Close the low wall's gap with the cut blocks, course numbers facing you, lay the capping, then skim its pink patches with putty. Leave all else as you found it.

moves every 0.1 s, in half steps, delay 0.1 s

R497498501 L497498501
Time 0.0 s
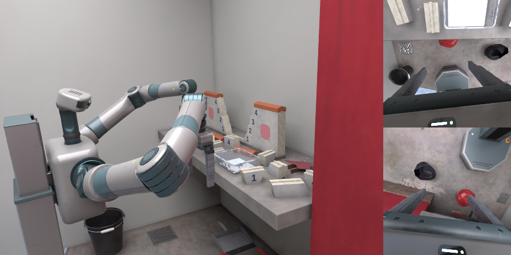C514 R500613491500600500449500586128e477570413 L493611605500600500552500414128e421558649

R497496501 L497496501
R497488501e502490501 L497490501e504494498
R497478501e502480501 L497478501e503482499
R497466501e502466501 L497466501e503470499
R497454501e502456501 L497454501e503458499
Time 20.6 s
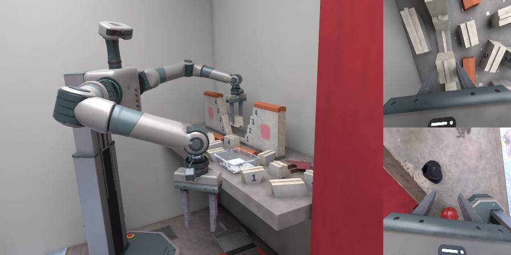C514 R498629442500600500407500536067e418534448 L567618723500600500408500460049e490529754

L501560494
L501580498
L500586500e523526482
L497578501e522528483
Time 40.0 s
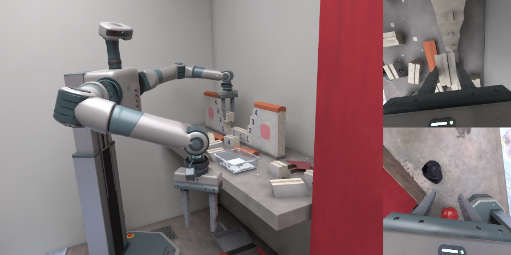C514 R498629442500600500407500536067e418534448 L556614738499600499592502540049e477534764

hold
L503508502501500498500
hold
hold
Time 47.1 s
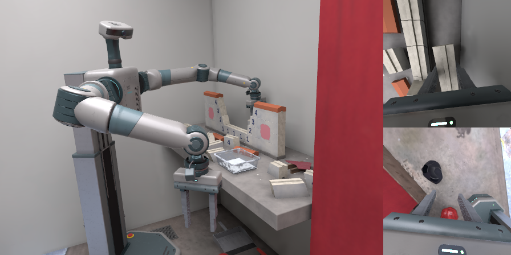C514 R498629442500600500407500536067e417533448 L598622709508600504586491551049e512535730

L368428609499468502500
L362448614499458502500
L368460609498434503500
L380468597496406502500e402496580
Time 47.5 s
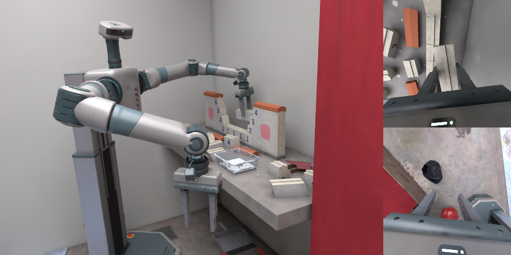C514 R498629442500600500407500536067e418533448 L580608724507600505577491563049e495528749

L404476574496382502500
L427484556494366501500
L452488536494360501500
L466492524494356501500
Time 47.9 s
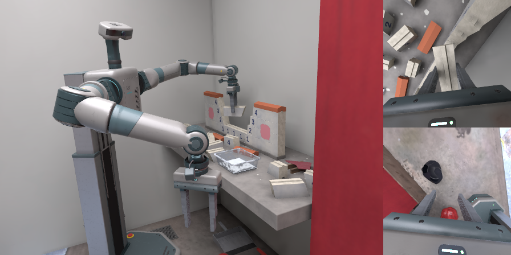C514 R498629442500600500407500536067e418534448 L564604737504600506534493594049e481528760

L479492515496356500500e496498502
L485494509497356501500e501496498
L491494504497356498500e508494495
L493496500497356498500e508496495
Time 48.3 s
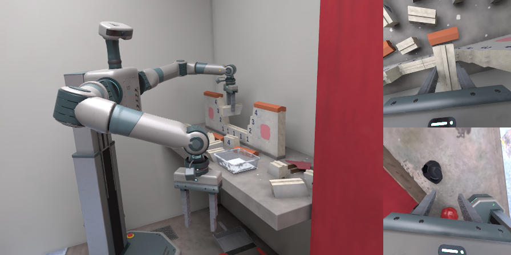C514 R498629442500600500407500536067e418534448 L560603740500600504461496592049e479529762

L497498498498356496500
L498496499498358496500
L498496499498358496500
L498496499498360496500e497496501
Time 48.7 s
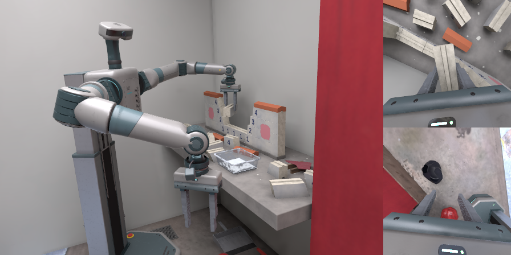C514 R498629442500600500407500536067e418534448 L560604740499600502408498540049e479529762

L498496499498378496500
L498496499499402497500
L497496501499438497500
L497498501500466500500
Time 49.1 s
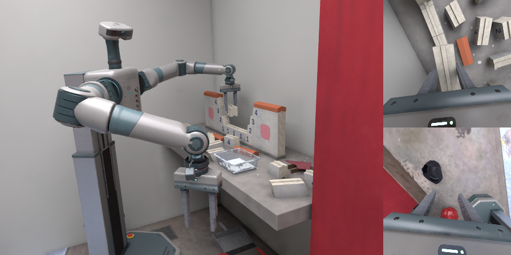C514 R498629442500600500407500536067e418534448 L560603740500600500403500474049e478528762

hold
hold
hold
hold
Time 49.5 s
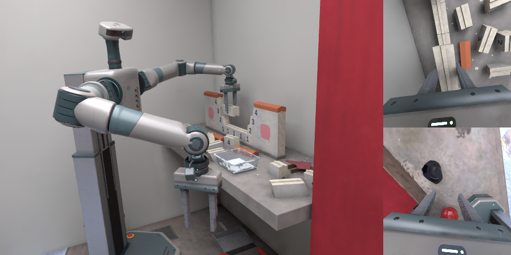C514 R498629442500600500407500536067e418534448 L560604740500600500408500460049e478528762

L496512502
L496532502498498499500
L497562505
L498584503
